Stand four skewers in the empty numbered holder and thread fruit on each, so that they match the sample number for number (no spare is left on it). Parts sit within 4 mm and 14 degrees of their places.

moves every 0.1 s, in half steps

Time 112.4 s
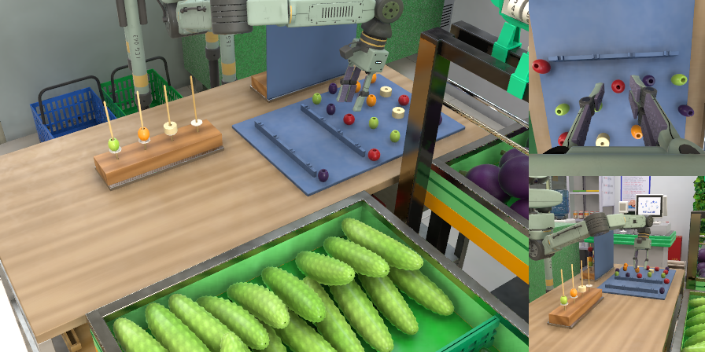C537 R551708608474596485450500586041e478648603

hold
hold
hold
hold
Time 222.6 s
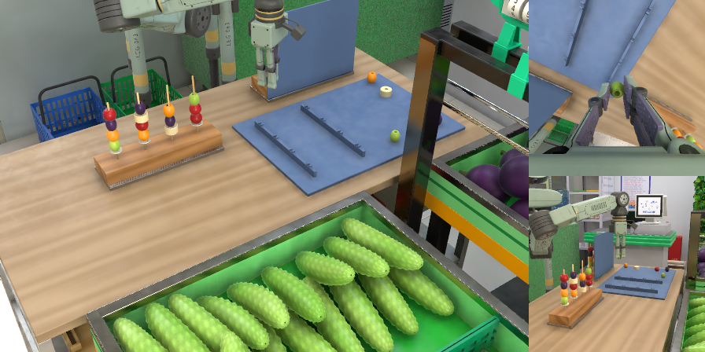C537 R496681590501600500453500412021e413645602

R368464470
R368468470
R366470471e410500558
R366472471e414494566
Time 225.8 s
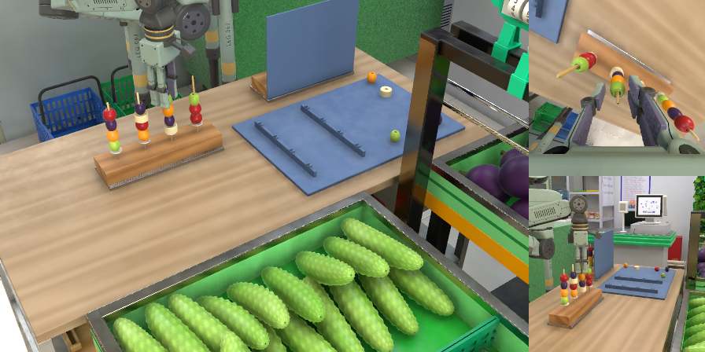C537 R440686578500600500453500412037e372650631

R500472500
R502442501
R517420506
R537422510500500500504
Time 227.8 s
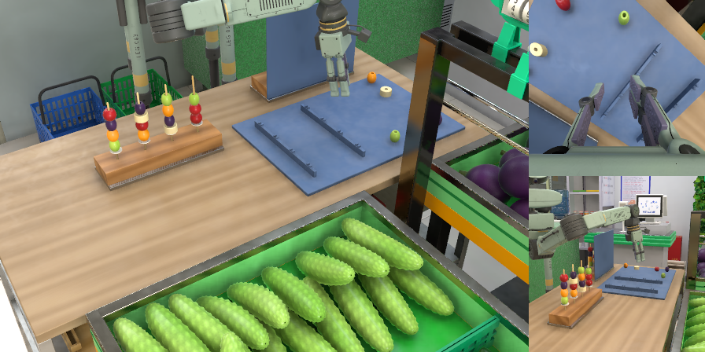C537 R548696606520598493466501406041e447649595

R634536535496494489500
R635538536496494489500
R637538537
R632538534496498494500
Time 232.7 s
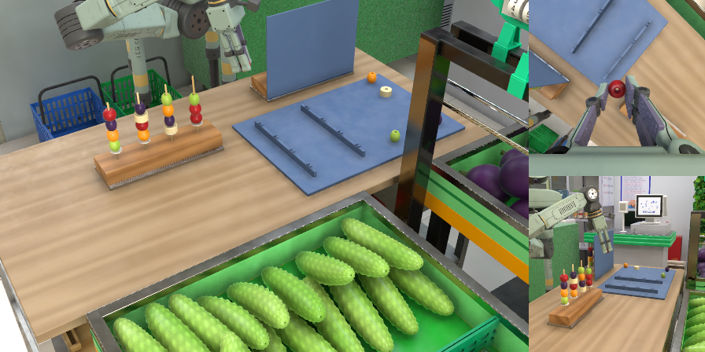C537 R480673595529595491470500405027e387659610

R361478471e398484603
R366484471e414490601
R387490477e437494585
R418494482e462502555
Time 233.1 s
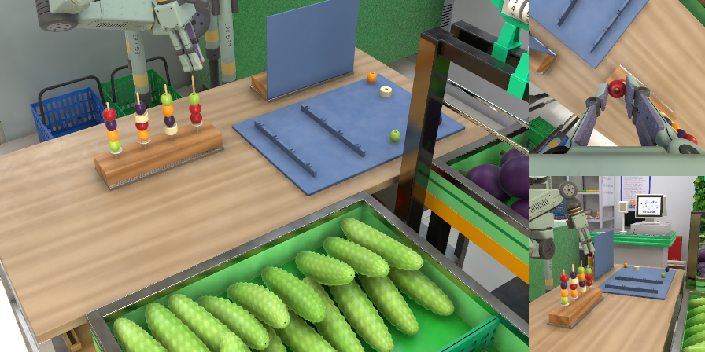C537 R454670590528595491470500405027e369657631

R452498489e480496533
R477500494e490490522
R492500498
hold
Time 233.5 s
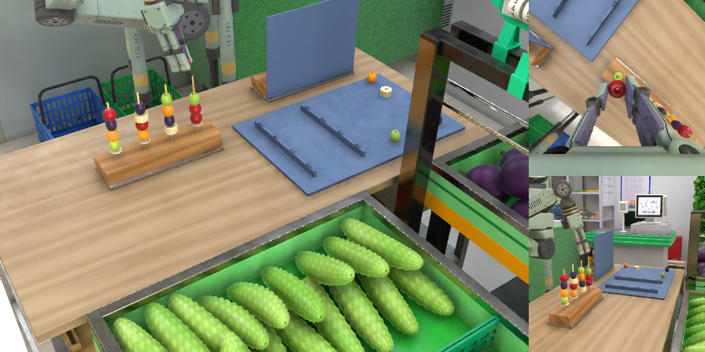C537 R450670589528596491470500405027e366656636

hold
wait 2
R511502494
R522504490
R522508490
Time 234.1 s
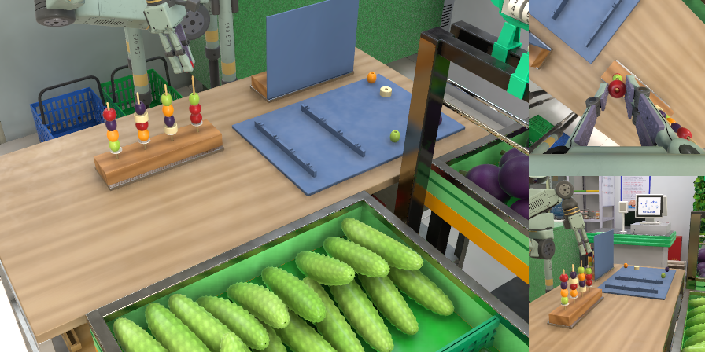C537 R452670588528596491470500405027e367655635

R514512493
R505522498
R503534499
R501552498
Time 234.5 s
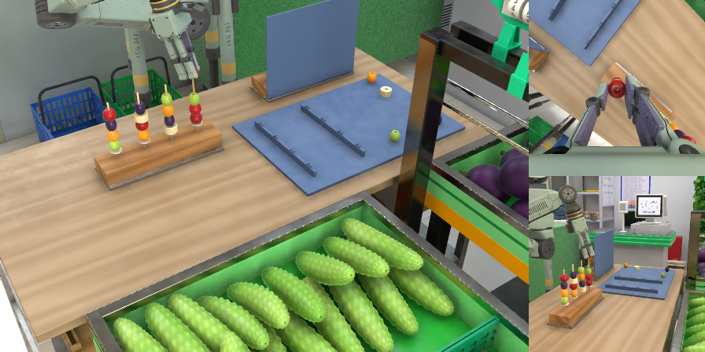C537 R454675587528596491470500405027e367657633

R500566500
R500552500
R500522500500500500515
hold
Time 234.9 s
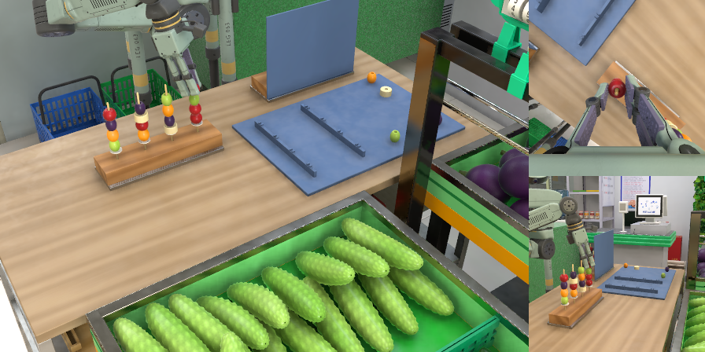C537 R454685587528596491470500405027e365663634

hold
R500500500
hold
hold
hold
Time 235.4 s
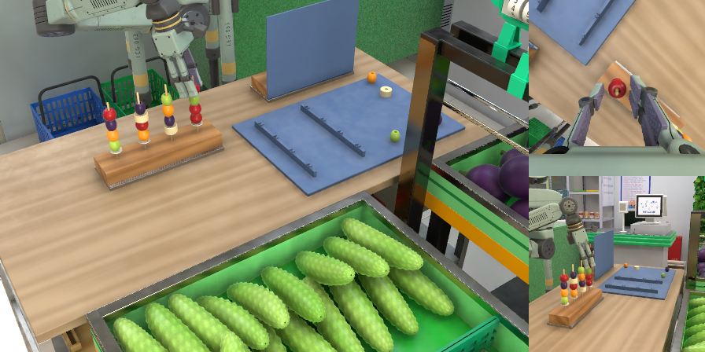C537 R454685587528596491470500405042e365663634

hold
R500476500
R502450501
R515422505
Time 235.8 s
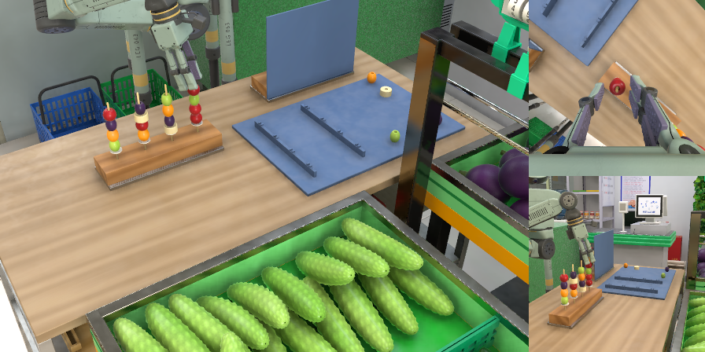C537 R454678587528596491470500405042e366660634

R536408508
R569430517
R603460525
R623486530e573450448
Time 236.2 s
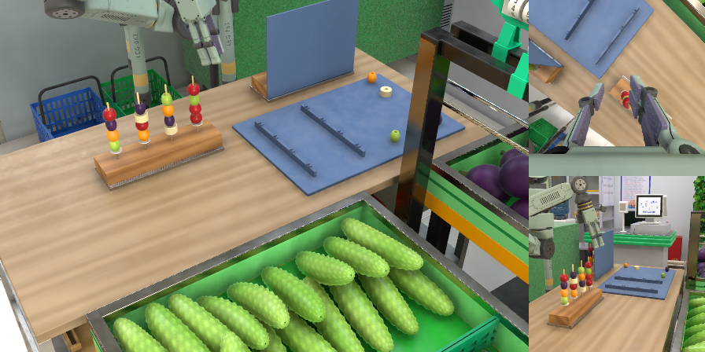C537 R471665591527596491470500405042e376647627

R626498532e581472434
R626502532e594494420
R623500530e598496426
R597500525e585506440
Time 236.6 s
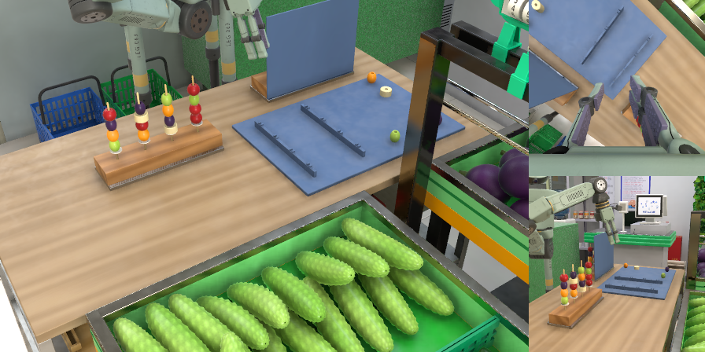C537 R497665597527596492470500405042e395642612

R571500517e566508458
R540502509e537506477
R518500504
hold
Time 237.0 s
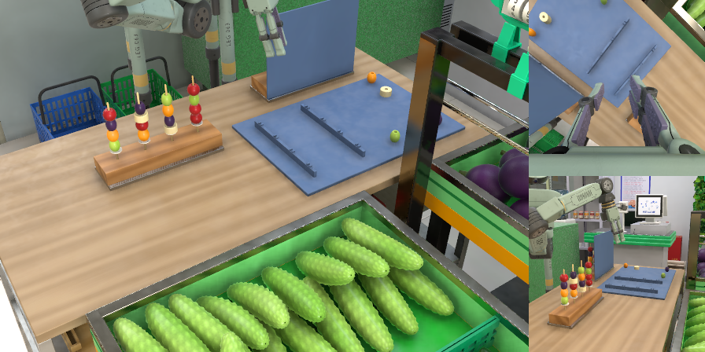C537 R504665599527596491470500405042e405643606

hold
hold
hold
hold
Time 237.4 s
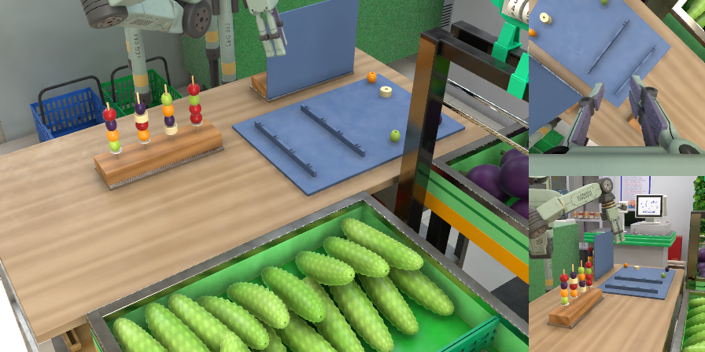C537 R504665599528596491470500405042e405643606

hold
hold
hold
hold
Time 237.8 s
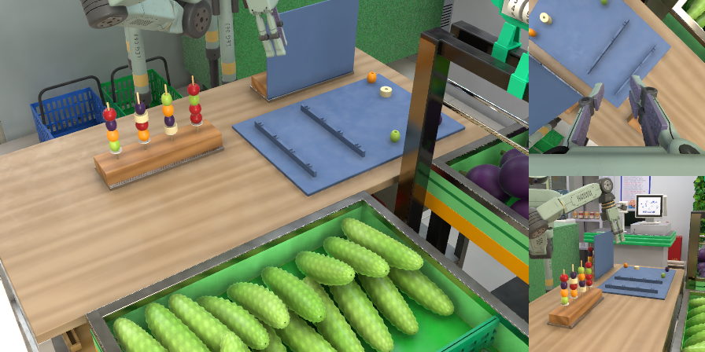C537 R504665599528596491470500405042e405643606

done
